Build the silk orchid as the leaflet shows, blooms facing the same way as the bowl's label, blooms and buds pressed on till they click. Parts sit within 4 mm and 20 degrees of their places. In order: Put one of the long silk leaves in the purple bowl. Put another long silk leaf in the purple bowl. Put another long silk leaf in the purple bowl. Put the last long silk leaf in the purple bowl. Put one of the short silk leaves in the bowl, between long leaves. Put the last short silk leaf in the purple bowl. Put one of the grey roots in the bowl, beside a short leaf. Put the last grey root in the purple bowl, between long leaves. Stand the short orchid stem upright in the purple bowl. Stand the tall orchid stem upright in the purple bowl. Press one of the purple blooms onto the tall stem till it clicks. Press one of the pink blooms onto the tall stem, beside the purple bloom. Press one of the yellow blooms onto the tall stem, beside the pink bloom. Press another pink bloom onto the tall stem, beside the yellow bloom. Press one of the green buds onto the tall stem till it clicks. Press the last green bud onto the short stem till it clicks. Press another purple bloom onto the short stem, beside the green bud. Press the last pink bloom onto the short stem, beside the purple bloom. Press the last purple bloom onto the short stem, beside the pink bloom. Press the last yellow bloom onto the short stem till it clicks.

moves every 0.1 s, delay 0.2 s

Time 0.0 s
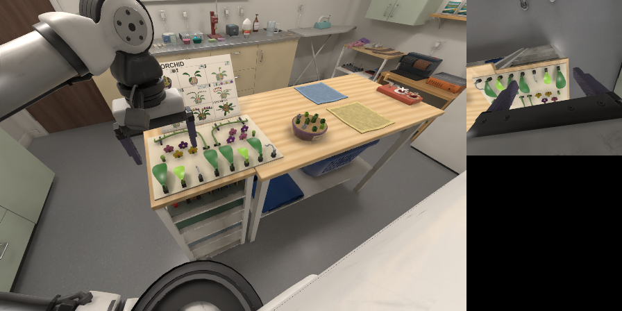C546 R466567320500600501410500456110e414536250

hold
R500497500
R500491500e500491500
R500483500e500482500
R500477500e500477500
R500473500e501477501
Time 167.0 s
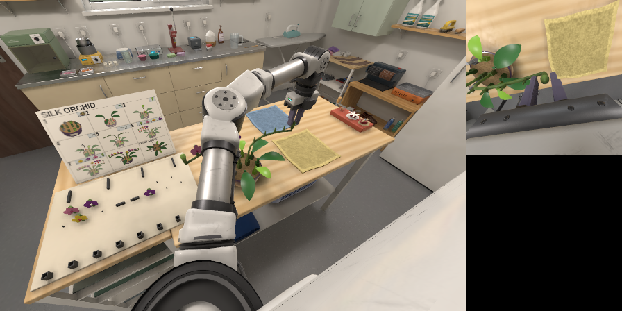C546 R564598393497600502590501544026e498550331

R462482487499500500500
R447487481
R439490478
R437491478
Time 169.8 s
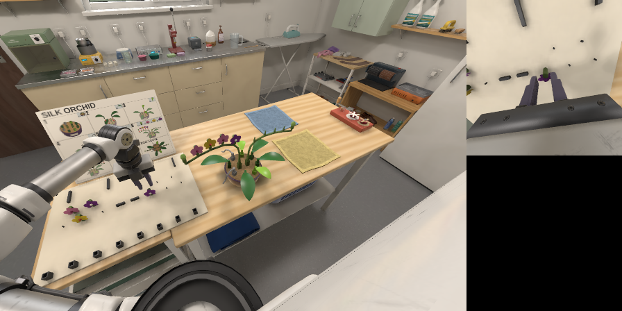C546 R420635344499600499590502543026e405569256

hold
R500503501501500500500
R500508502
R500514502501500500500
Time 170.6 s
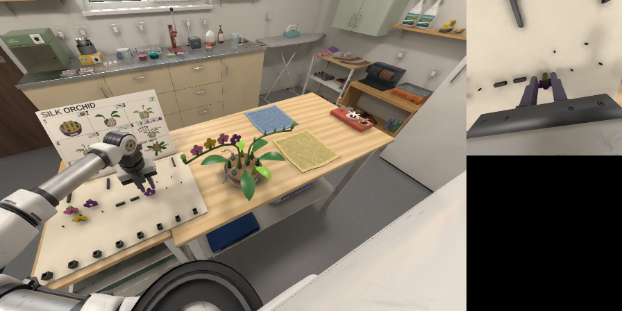C546 R421644345498600500590501543026e405573256

R500504500
hold
hold
R500500500500500500474
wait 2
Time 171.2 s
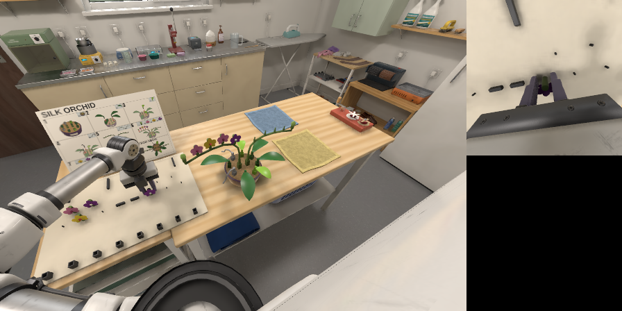C546 R421645345498600500590501543026e405574256

hold
hold
hold
R500496500
R500486500
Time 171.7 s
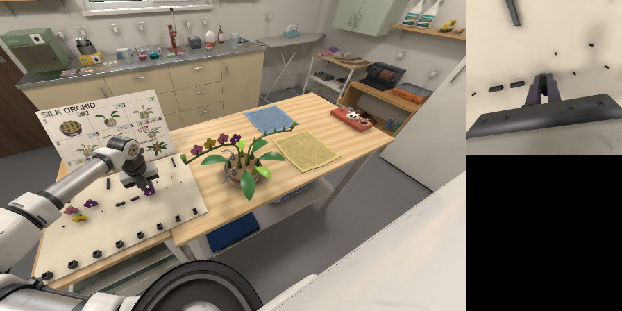C546 R421645345498600500590501543012e405574256

R503474501
R514464505
R527459509
R539456513
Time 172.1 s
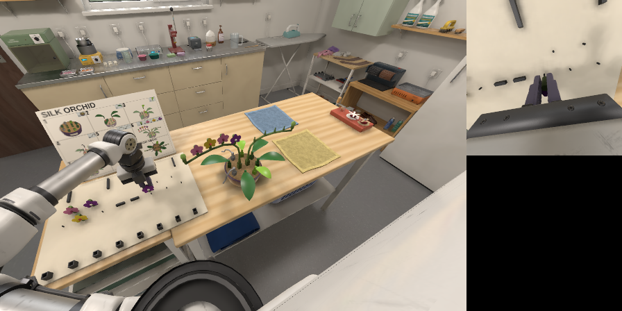C546 R423635346499600501590501543012e405569257

R546455516
R549455517
R549456518
R550458518
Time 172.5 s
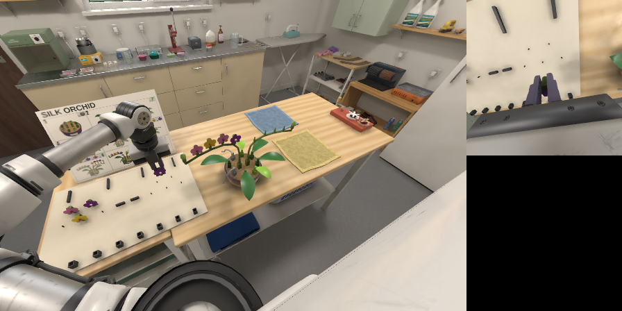C546 R445613353498600501590501543012e409558267

R551459518
R552460518500500500500
R552460519e526479537
R552461519e529480537
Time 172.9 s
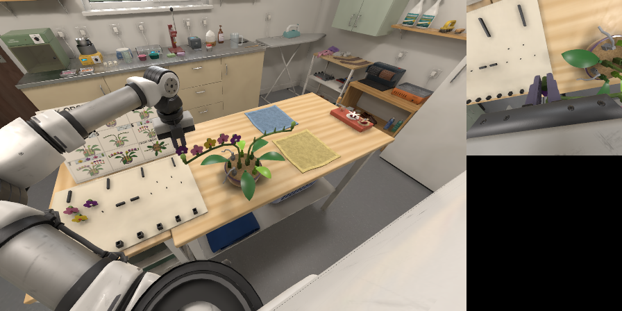C546 R464598359499600501590501543012e418547282

R554464519500500501500e533480537
R557473520
R560483522
R562495523
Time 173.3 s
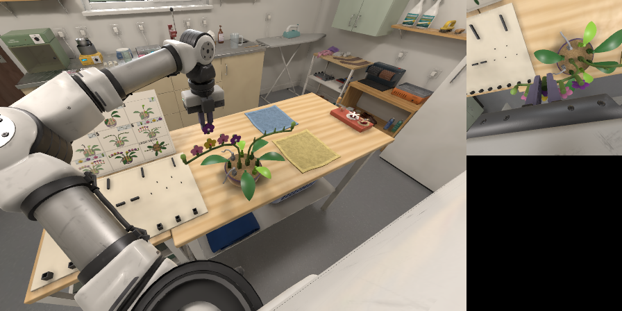C546 R492582369498600500590502543012e432539299

R564504522
R564509522
R564511523
R563511523
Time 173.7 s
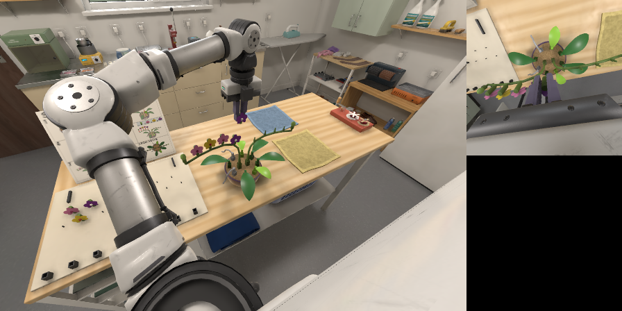C546 R516583377498600500590502543012e452538315

R563511523
R560512522501499500500
R552513519
R535515513
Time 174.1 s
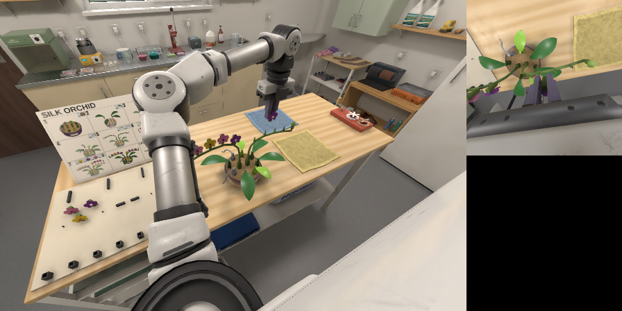C546 R546588387497600500590502544012e477542327

R517515507
R505509504
hold
hold
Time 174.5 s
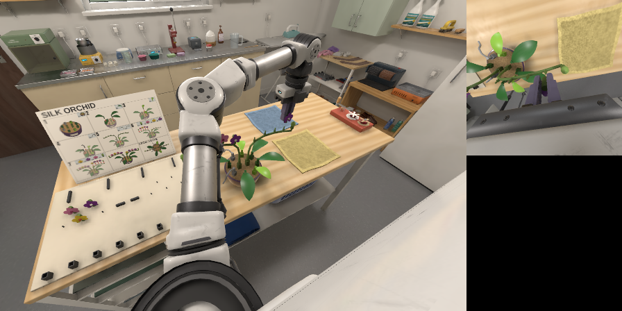C546 R553592389497600501590502544012e487545330

hold
R500502500
R500504500499501500500
R500506500
R500506500
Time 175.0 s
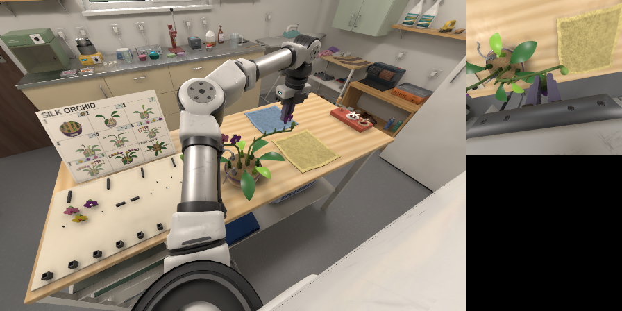C546 R553593389498600501590502544012e487546330

R500505501499500500500
R500505501
R500506500
R500506500
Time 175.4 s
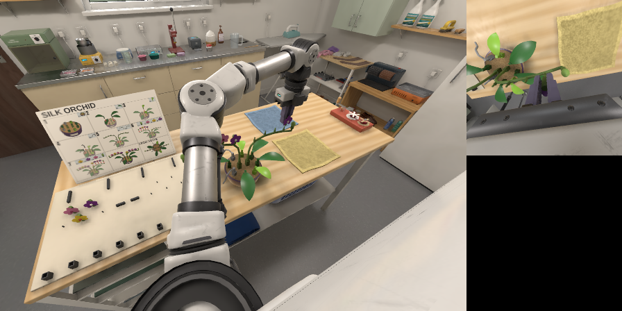C546 R553595390498600499590503543012e487547330

R500505500
R500505500
R499505500
R499505500
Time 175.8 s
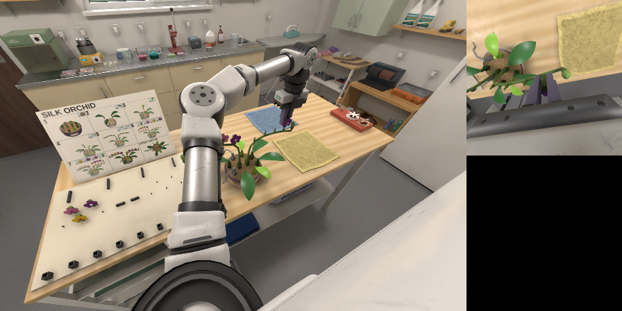C546 R554598390498600499590503543012e487548331

R500505500
R500505500
R500505500
R499505500
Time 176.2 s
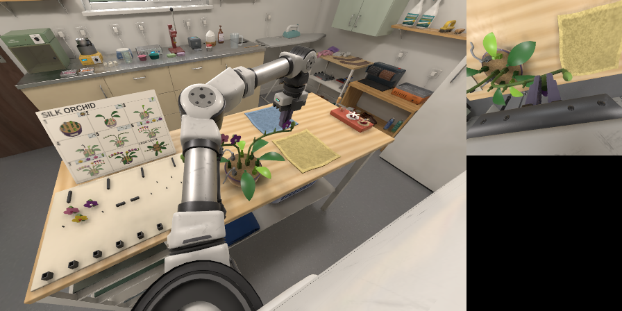C546 R553600389498600499590503543012e486549331

R500500500
R499499500
hold
hold
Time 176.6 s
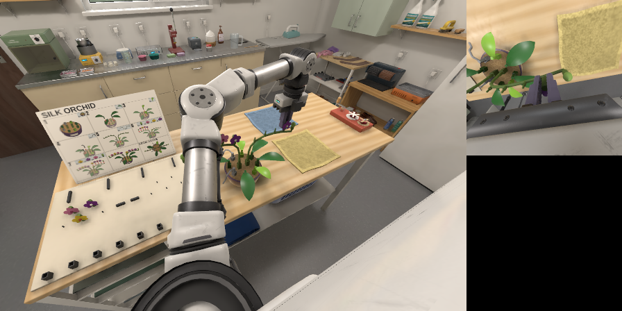C546 R554600389497600499590503543012e486549331

hold
hold
R500501500500500500513
R499501500
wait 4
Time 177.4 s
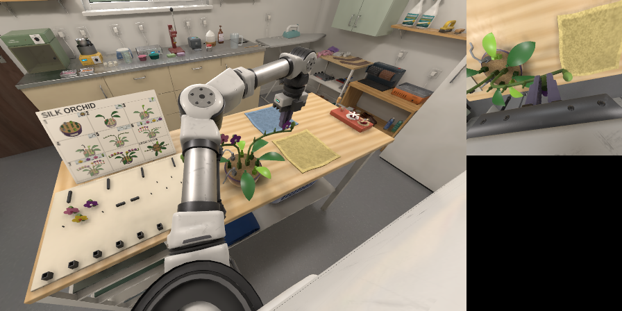C546 R553600389498600499590503543012e486549331

hold
hold
R501498500
R501487500
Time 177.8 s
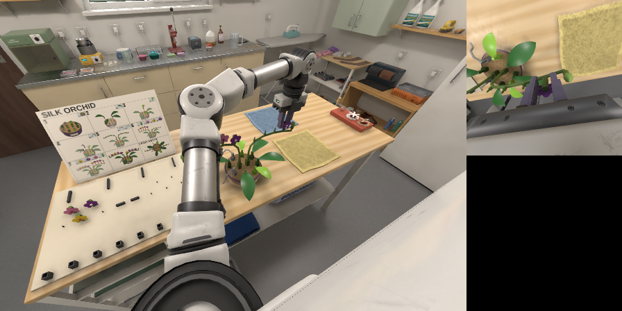C546 R553600389497600499590503543025e486549331

R499473500
R490468497
R479472492
R461483487
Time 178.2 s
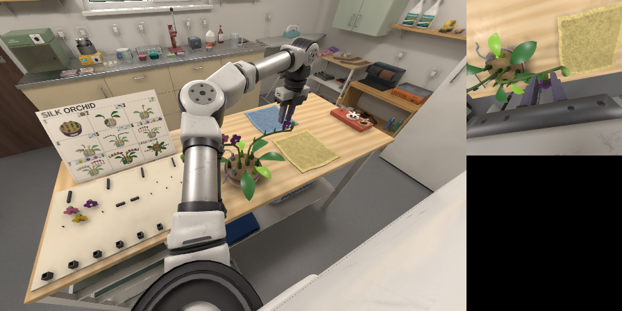C546 R552591389498600499590502543025e486545329

R446494482
R438500479
R436500478
R436501478e442506474
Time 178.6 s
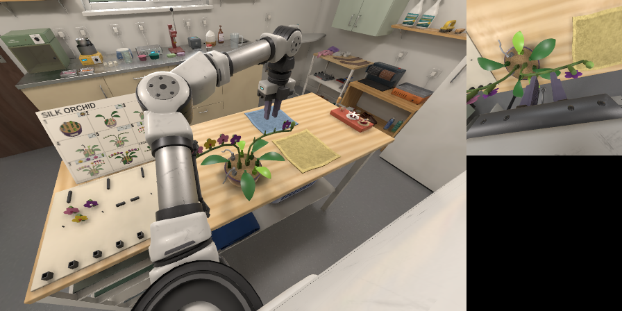C546 R527587381498600500590502543025e465540322

R435504478e444515473
R435508479e447514468
R436511479
R437515479
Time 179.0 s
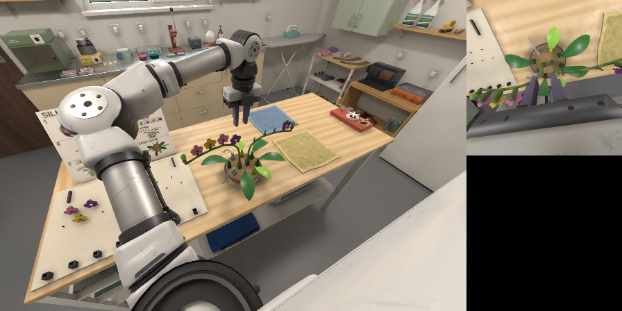C546 R499589372498600500590502543025e441543310

R438518479
R438518479500500499500
R438518479
R438518479e473508456
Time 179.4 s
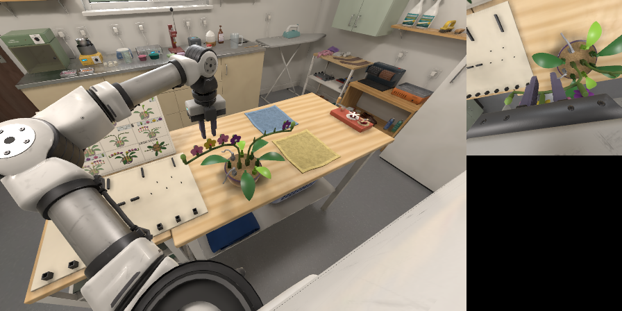C546 R476595365498600500590502543025e423548292

R439518480
R439518480
R439518480
R438518480
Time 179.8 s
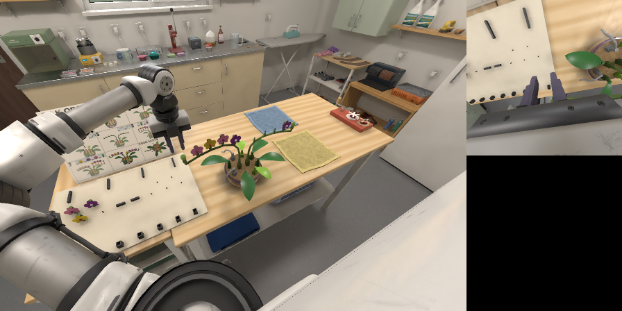C546 R445605355498600500590502543025e412553274

R438518479500500500500
R438518479
R439518480
R439517480
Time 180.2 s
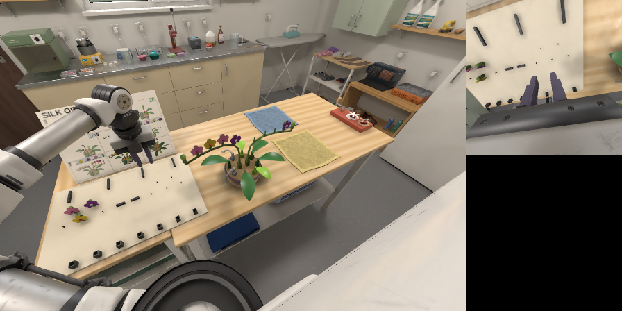C546 R418612346499600500590501543025e407559258

R438518480501500500500
R438518480
R438518480
R438517481
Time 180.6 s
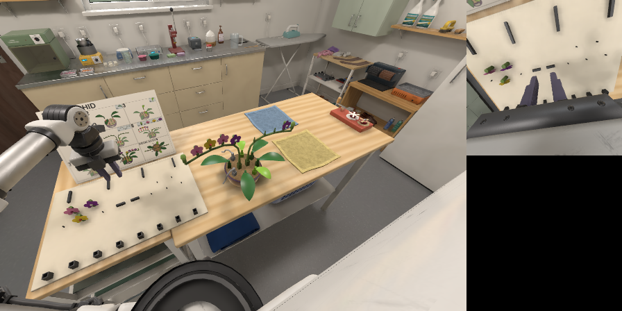C546 R391620338499600500590501543025e405565248

R438518481
R441518481
R446518483
R462518489
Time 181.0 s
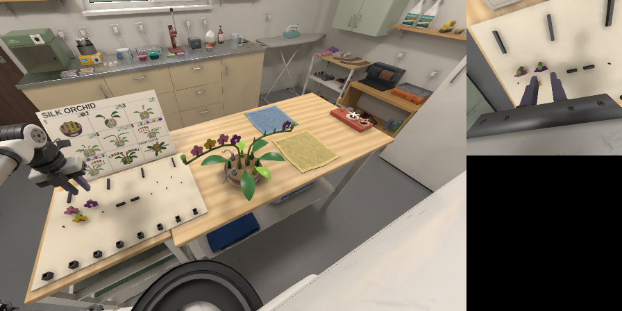C546 R365628329499600500590500543025e404570247

R480517495
R493511499
R499504500
hold
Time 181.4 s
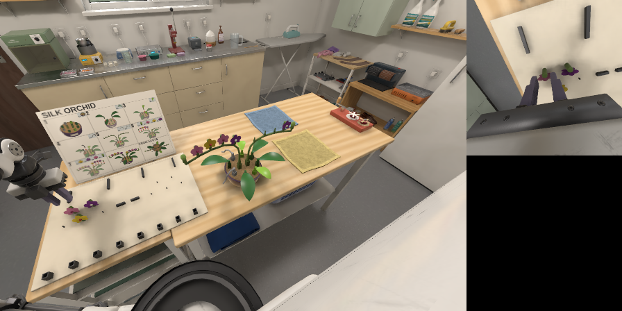C546 R357634327499600500590501543025e404574249

hold
R501505500
R501511499
R501518499
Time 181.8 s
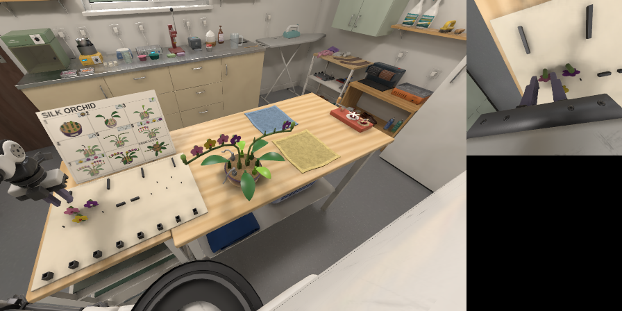C546 R357635327499600500590501543025e404574249

R500523499
R500523500
R500518500
R500509500
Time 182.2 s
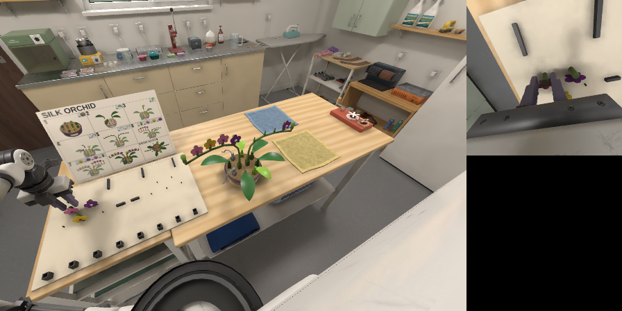C546 R357643326499600500590501543025e404578248

R500503500
hold
hold
R501500500500499500475
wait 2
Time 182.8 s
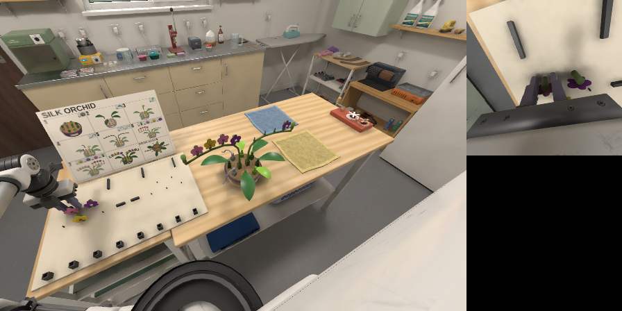C546 R357646326499600500590501544025e404579248

hold
hold
hold
hold
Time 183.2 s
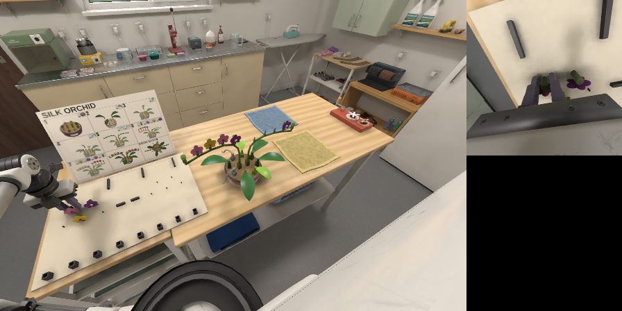C546 R357646326499600500590501544012e404579248

hold
R500493500
R500482500
R506474502
R518472506e500488496
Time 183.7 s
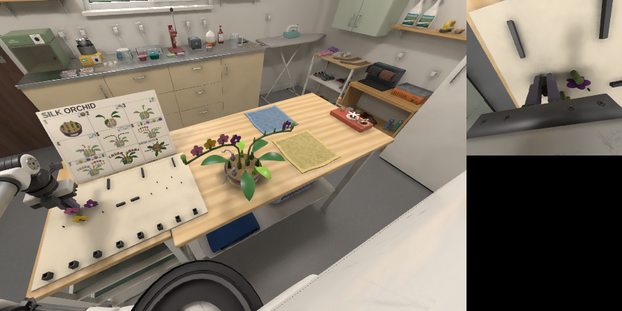C546 R357644326499600500590501544012e404577248

R533472510e500489494
R547474515
R555474518
R558476518
